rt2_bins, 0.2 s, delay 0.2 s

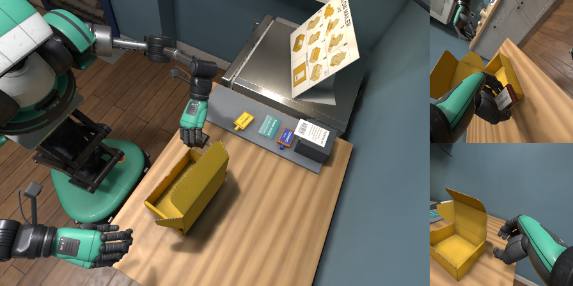R 602 -222 1071, 28 52 -81, 93 7 37, 28, tips 15 25 124, 21 68 125, 4 68 125, -12 69 122, -28 71 109. L 595 139 980, 24 -4 -97, 1 100 -4, 47, tips 14 -15 124, 21 -76 125, 4 -77 126, -12 -72 122, -27 -72 110. Base. Camera 815 -237 1724, -17 45 -87, 88 46 6

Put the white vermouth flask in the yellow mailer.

0 128 128 128 128 128 128 181 128 128 128 128 128 128 128 128 128 128 128 128 128 128 128 144 97 124 128 128 119 170 128 128 128 128 128 128 128 128 128 128 128 128 128 128 128 128 128 128
